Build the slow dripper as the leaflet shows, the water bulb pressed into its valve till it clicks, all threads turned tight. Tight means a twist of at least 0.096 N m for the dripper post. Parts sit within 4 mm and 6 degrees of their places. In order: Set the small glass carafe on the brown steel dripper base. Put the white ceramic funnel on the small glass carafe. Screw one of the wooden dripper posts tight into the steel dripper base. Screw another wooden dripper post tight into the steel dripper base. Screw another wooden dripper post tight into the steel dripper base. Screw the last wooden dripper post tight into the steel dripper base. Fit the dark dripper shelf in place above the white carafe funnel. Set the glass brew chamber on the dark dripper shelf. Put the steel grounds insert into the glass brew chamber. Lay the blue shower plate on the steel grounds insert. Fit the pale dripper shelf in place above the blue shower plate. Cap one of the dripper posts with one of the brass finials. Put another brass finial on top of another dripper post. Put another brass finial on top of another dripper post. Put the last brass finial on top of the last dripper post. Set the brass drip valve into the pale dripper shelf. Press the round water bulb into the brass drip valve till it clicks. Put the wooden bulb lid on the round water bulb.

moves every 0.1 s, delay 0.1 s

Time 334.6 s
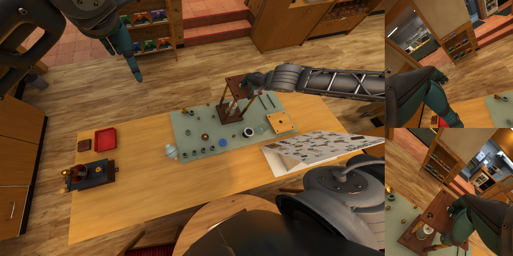C567 R566626349507600504477498597043t514517624i523575625m506575625r490543556e640549275 L462559320500600500551500414096t515512623i521394624m504394625r487393622e413539236 E469567

R500505500
R500505500
R500505500
R500505500
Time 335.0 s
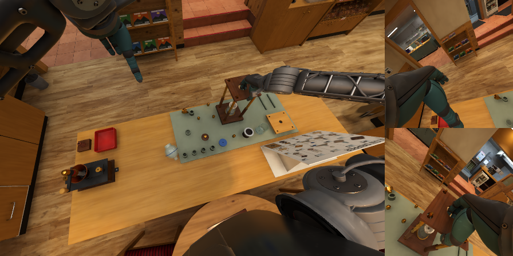C567 R566629349507600504476498597043t514517624i523575625m506575625r490543556e640550276 L462559320500600500551500414096t515512623i521394624m504394625r487393622e413539236 E469567

R500505500
R500506500
R500504500
hold
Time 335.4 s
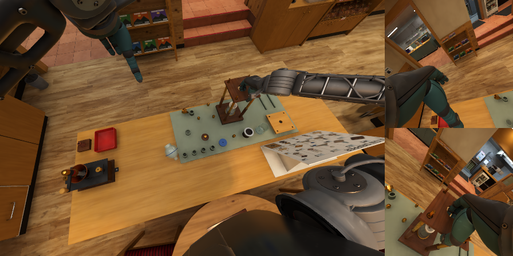C567 R566631349507600504477498597043t514517624i523575625m506575625r490543556e640551276 L462559320500600500551500414096t515512623i521394624m504394625r487393622e413539236 E469567

hold
R500508500
R500515501
R500519500
